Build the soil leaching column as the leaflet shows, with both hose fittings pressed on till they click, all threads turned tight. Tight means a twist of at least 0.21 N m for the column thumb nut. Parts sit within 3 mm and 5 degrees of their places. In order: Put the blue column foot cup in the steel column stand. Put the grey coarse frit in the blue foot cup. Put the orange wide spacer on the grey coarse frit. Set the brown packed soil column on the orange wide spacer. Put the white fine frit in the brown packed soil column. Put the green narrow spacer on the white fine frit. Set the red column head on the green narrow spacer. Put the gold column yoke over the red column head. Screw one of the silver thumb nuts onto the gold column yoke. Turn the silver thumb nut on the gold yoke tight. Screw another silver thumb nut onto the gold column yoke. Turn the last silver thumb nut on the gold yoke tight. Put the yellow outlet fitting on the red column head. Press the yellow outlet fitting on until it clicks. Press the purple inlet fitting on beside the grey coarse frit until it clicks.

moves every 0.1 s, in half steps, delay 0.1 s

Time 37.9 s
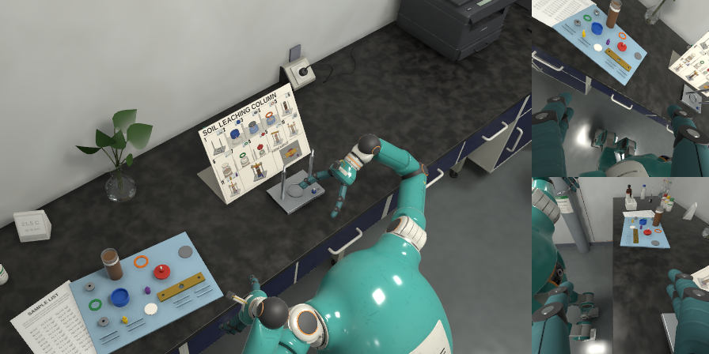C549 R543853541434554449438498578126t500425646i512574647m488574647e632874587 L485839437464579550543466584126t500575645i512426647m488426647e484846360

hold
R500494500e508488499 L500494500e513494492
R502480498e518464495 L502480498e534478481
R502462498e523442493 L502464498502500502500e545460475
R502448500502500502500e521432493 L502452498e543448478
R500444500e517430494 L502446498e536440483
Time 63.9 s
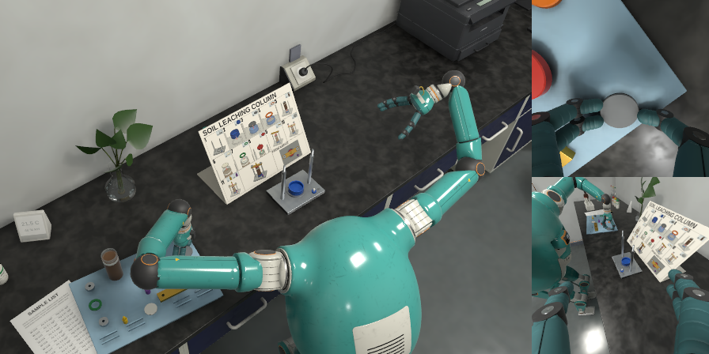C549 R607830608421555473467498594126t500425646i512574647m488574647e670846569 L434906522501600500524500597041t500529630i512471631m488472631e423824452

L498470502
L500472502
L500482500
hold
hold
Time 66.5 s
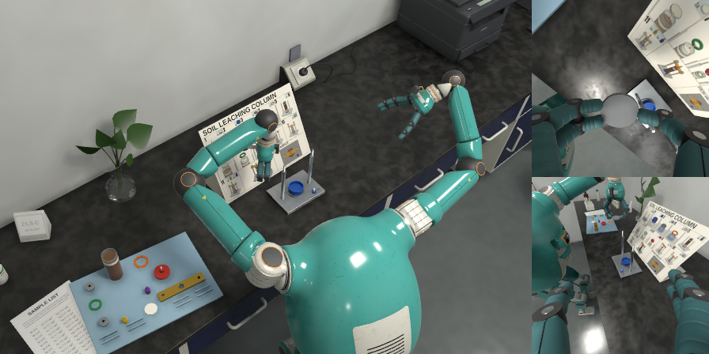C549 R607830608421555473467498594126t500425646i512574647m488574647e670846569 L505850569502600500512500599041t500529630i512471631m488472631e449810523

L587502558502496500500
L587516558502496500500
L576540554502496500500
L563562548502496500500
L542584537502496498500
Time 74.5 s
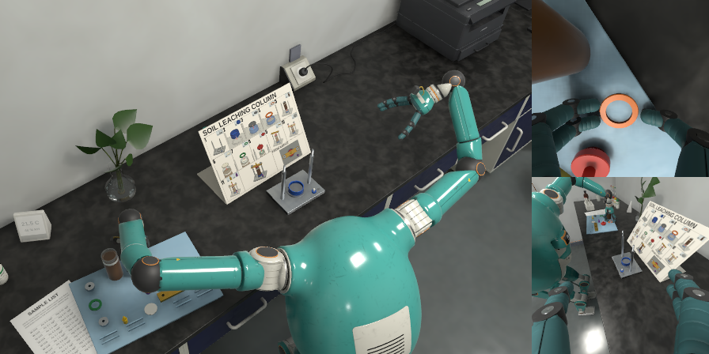C549 R607830608421555473467498594126t500425646i512574647m488574647e670846569 L398907512501600501511499599048t500533630i512468630m488468630e425821448

hold
Lt500495500i500505500m500505500
hold
Lt500496500
Lt500494500i500505500m500505500
Lt500499500i500499500m500505500
Lt500498499i500501500m500501500
Lt500497498i500503499m500503499
Lt500496498
L498496500
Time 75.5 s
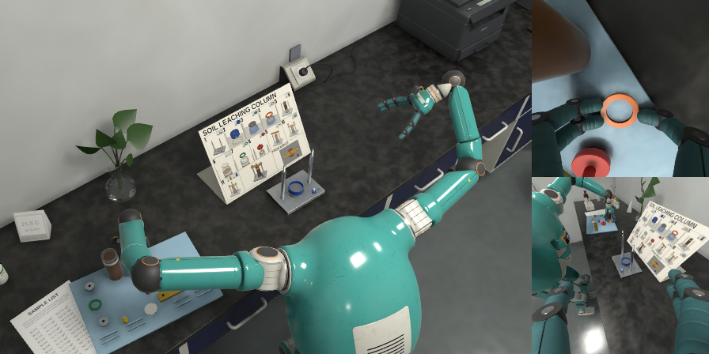C549 R607830608421555473467498594126t500425646i512574647m488574647e670846569 L398907512501600501511499599040t500529630i512471630m488472631e425821448

L498484500
L500474500
L500470500
L500476500
hold
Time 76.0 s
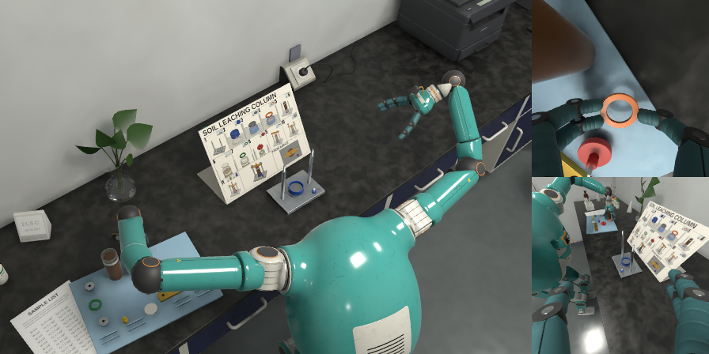C549 R607830608421555473467498594126t500425646i512574647m488574647e670846569 L398901512501600501511499599040t500529630i512471630m488472631e425820447

hold
L500500500
hold
L509496507
L525488517
L547478530500498500500
L567470543
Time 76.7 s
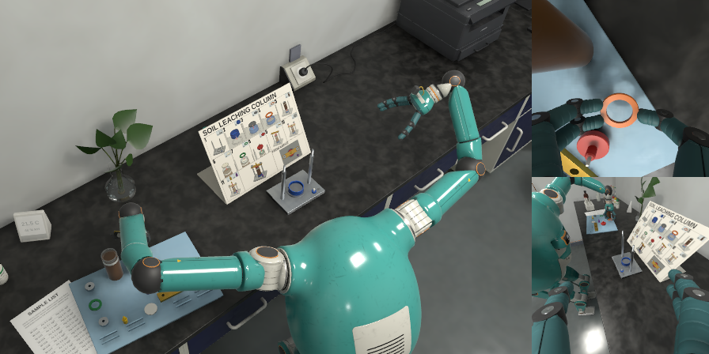C549 R607830608421555473467498594126t500425646i512574647m488574647e670846569 L401899514501600501511499599040t500529630i512471630m488472631e425819447

L578466550
L585462555500498500500
L587460556
L589460558
L587460556500498498500
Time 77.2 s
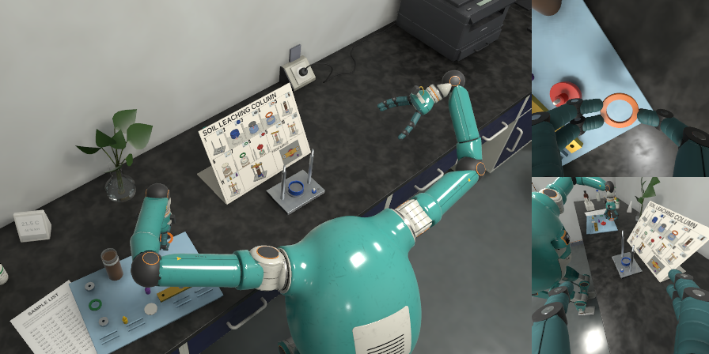C549 R607830608421555473467498594126t500425646i512574647m488574647e670846569 L421890526500600501509499600040t500529630i512471630m488472631e424820453

L586460554e492504558
L588460554500498500500e495498567
L589460556e499498575
L589462556
L588462554500498498500
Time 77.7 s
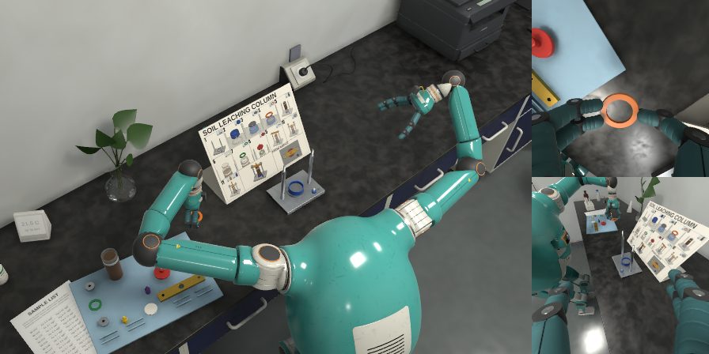C549 R607830608421555473467498594126t500425646i512574647m488574647e670846569 L447878542500600500508500600040t500529630i512471630m488472631e422821475

L588460554
L588460552500498500500
L588460552e529486589
L588460554502498500500e539480591
L590462554e545478587
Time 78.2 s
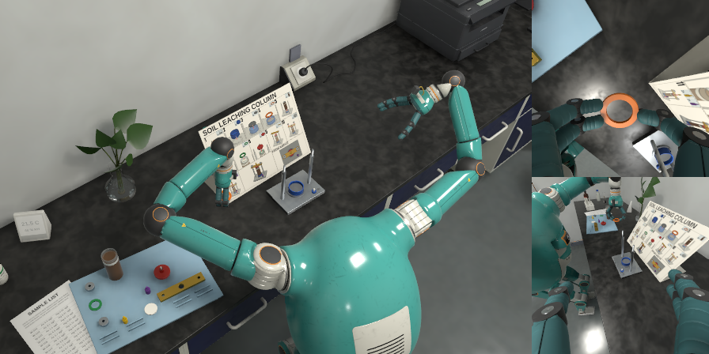C549 R607830608421555473467498594126t500425646i512574647m488574647e670846569 L469868555500600500507500600040t500529630i512471630m488472631e427819494

L590462552
L590462552500498500500
L590460552
L590464554
L590470554500498500500
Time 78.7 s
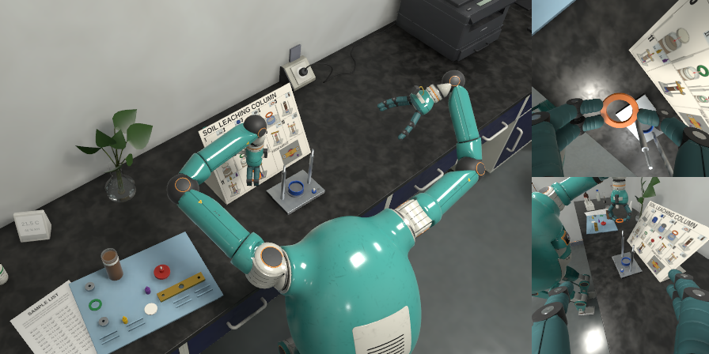C549 R607830608421555473467498594126t500425646i512574647m488574647e670846569 L493858569500600500505500600040t500529630i512471630m488472631e442814517

L592476554
L594484551
L592504550502498500500
L586530548
L568560541t500497499m500504498
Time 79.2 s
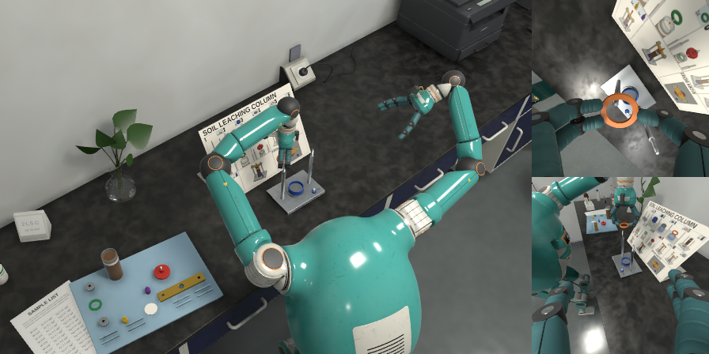C549 R607830608421555473467498594126t500425646i512574647m488574647e670846569 L521854585500600499503501600040t500529630i512471630m488472631e469812537

L544586526e534534527
L524604515
L509608507
L500604502
L498594502
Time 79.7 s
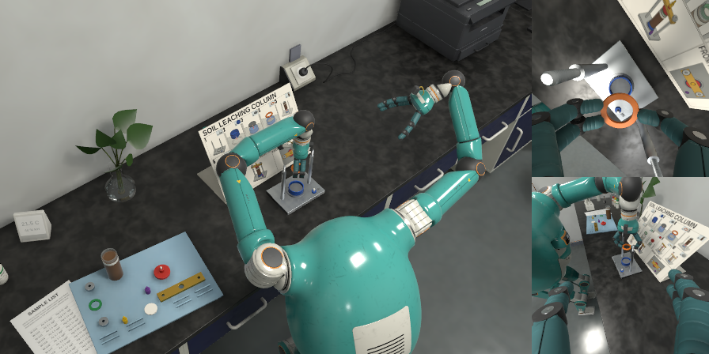C549 R607830608421555473467498594126t500425646i512574647m488574647e670846569 L530876590500600499503501600040t500529630i512472630m488473631e473821542

L500578500500502500500
L500556500
L500530500
L498512500
hold
